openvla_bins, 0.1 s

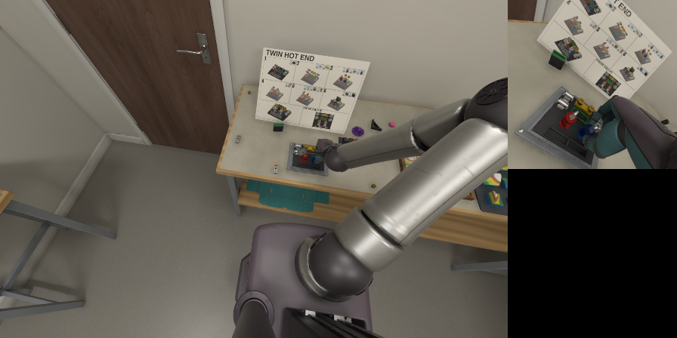R 256 -48 860, 0 42 91, 18 -89 41, 8, tips 15 30 124, 16 61 125, 7 45 63, -10 43 56, -22 42 51. Base. Camera 791, 0 -47 -88

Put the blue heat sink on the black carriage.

128 128 128 128 128 128 17 128 124 129 128 133 129 128 128 128 128 128 128 128 128 128 128 128 128
